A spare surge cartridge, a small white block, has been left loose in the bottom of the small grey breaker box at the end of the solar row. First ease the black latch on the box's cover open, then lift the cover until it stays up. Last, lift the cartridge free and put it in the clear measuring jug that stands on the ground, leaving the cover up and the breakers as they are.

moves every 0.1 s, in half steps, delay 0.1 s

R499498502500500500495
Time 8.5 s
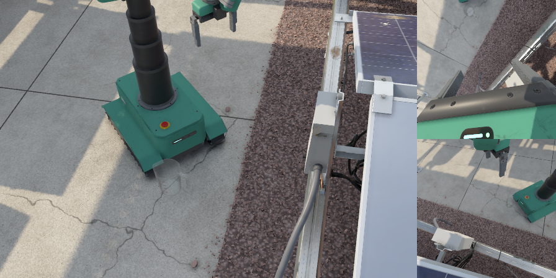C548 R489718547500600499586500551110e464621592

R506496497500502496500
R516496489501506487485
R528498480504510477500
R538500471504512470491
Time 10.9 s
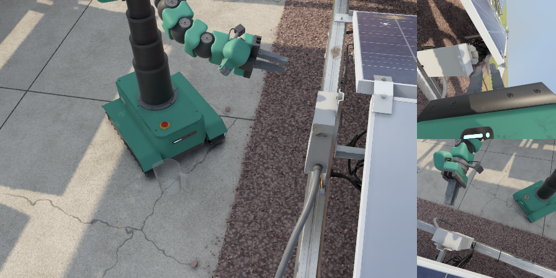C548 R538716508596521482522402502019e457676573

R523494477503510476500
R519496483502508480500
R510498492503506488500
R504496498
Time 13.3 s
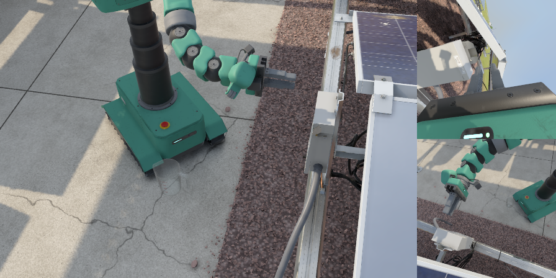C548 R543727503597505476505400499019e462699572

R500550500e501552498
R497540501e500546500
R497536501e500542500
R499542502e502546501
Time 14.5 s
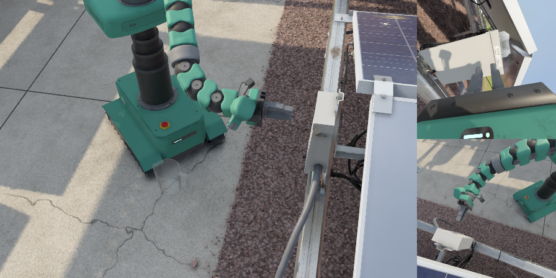C548 R543758503597505476505400499019e462729572

R499540502e502546501
R499540502e502546501
R499542502e500546500
R500544500e501546498
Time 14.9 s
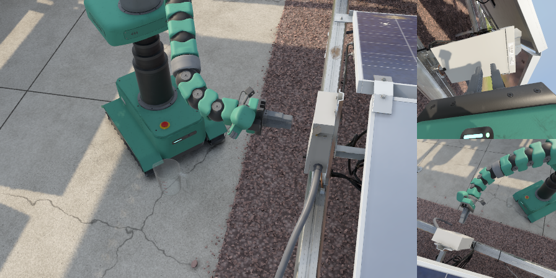C548 R543767503597505476505400499019e462739572

R500540500e501546498
R499540502e500546500
R499542502e500548500
R499544502e500548500
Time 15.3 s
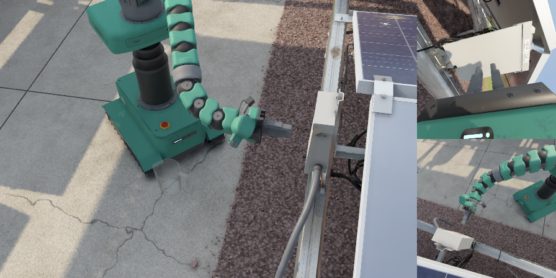C548 R543777503597505476505400499019e462749572

R499544502e500548500
R499544502e500548500
R500544500e501548498
R500542500e501548498
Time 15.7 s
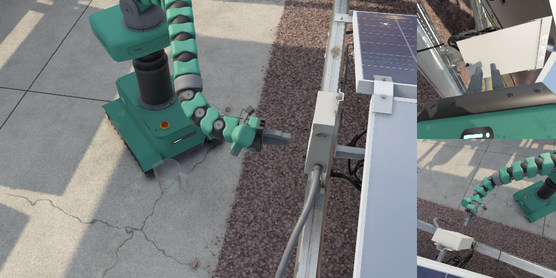C548 R543787503597505476505400499019e462759572

R499542502e500548500
R499540502e500544500
R500534500e498540499
R500526500e502534501
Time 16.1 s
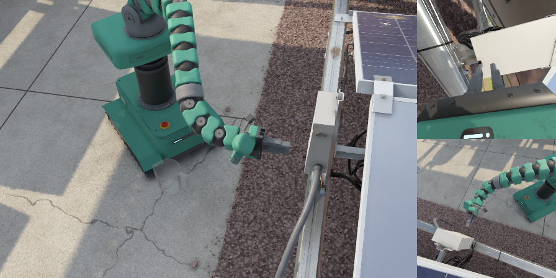C548 R543797503597505476505400499019e462769572

R499518502
R499510502e500514500
R499504502e500508500
hold
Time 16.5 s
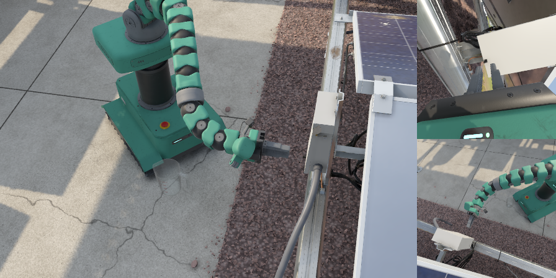C548 R543800503597505476505400499019e462774572

hold
hold
R510500499
R521500496500500500497
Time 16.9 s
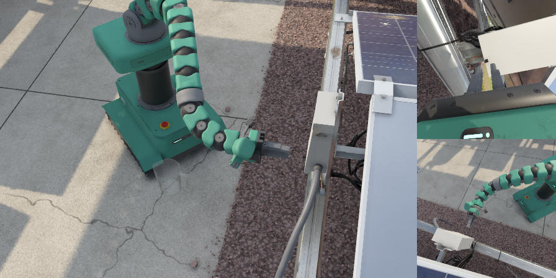C548 R543801503597505476505400499019e462774572

R533502496
R538502495
R538504495
R530502492
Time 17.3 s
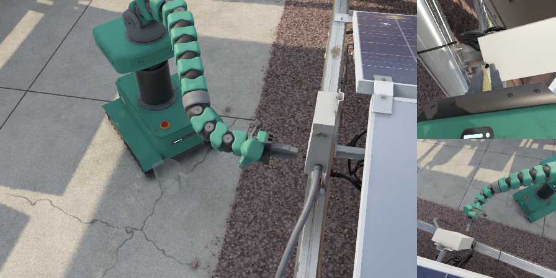C548 R550801502597505476505400499016e465778571

R524502495
R517500499
R507496500
R502496501500500500500
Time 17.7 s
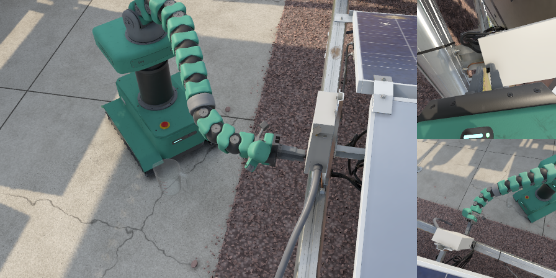C548 R555802501597505476505400499016e468782570

hold
R499496502500500500484
hold
hold
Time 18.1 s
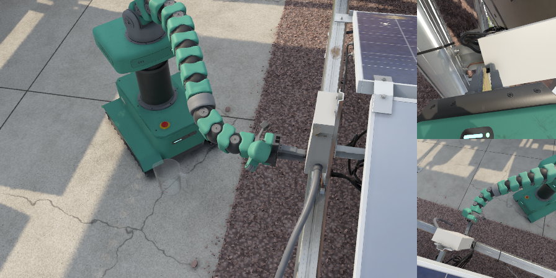C548 R555802501597505476505400499008e468781570

hold
hold
hold
R502498501521502496500
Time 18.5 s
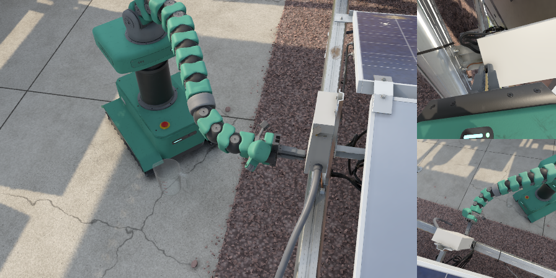C548 R555802501597505476505400499007e468781570

R501496503543502490500
R499496502559504486500
R499496502567504484500
R499494502571504482500
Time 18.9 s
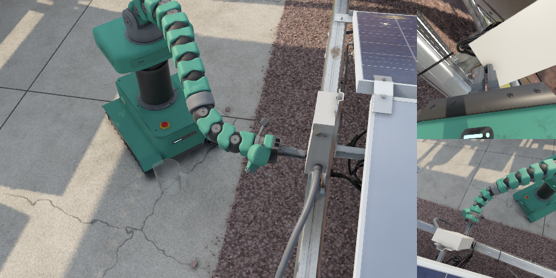C548 R555801501597505476497406467007e467777568

R499494502573504483500
R497496501573504483500
R498496499571504482500
R498496499571504482500
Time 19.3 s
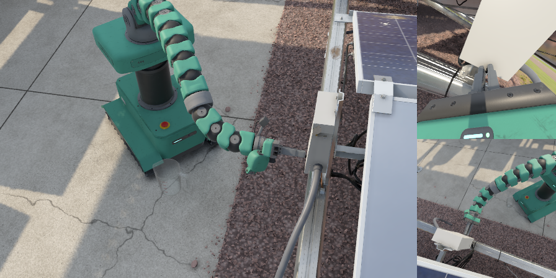C548 R555800501597505476484437424007e465773566

R498496499571504482500
R498496499571504482500
R497496498569504482500
R490496501543502490500
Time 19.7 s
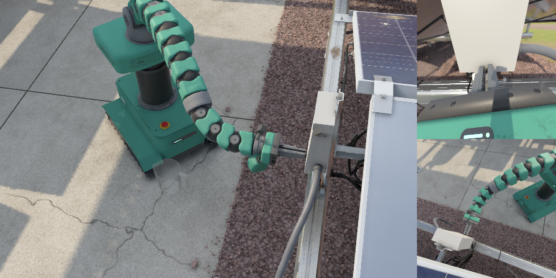C548 R555800500597505476477486404007e463773565

R481496505516500500500
R466492510503500506500
R452488514502500508500
R441482516503498511500
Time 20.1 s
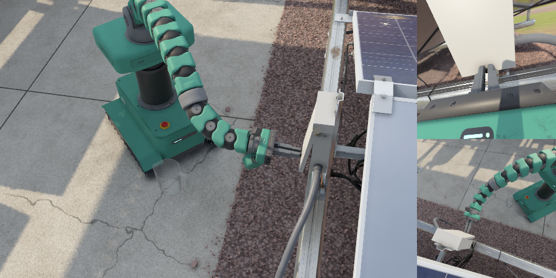C548 R549799501597509476476499403008e460767564

R436474518504498514500
R436468518504498514500
R436462518504500514500
R439456517502498513500
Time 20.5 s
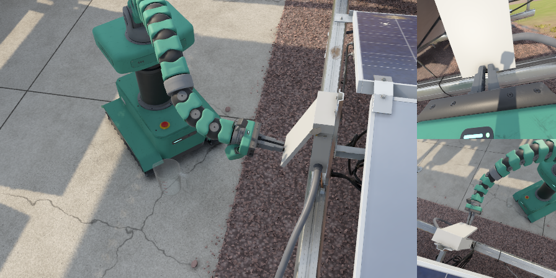C548 R536794505595520477476500403008e451751566

R441450516502498513500
R447444515504498514500
R450440514505500512500
R455436513503500511500
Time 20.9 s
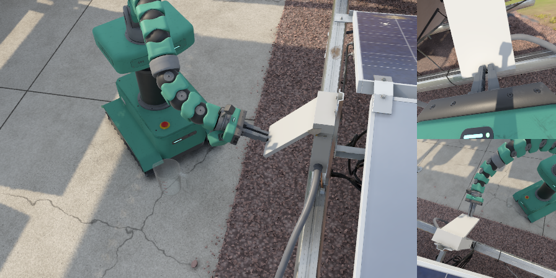C548 R524784508592532477476499403008e443734569

R461432512503498511500
R464426509505498512500
R470424508505500512500
R478422506503500511500
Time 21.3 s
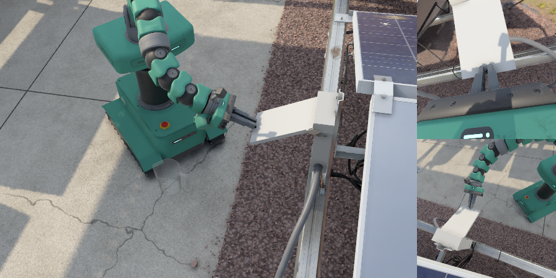C548 R515771510588543479476500403008e437719574

R482418503503498511500
R489416503503498511500
R496418500503500511500
R503426499504500514500
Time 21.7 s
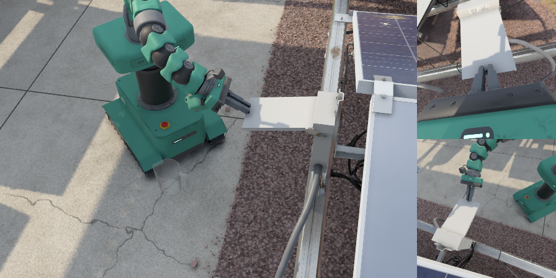C548 R511756511582554480477500403008e436707578

R506436497505500515500
R509450496505500515500
R509460496505500512500
R509470496502500508500e507520481
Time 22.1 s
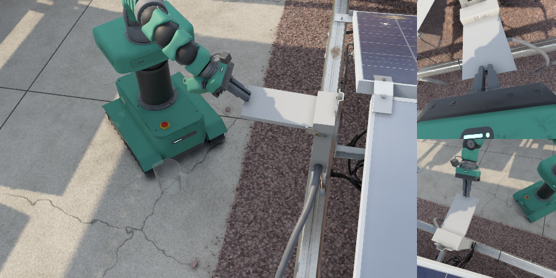C548 R511744511574566483477501403008e437704578

R509482496500500504500e506520485
R506492497e502512492
hold
hold
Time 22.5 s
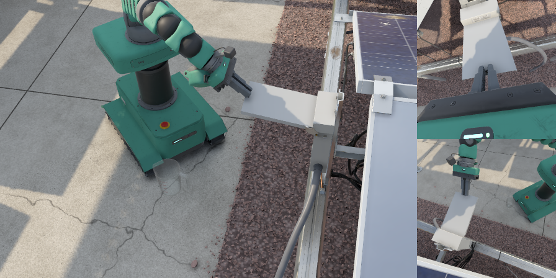C548 R512741511570569484477500403008e438706575

R505496496499500497513
hold
R505496499
R503494502
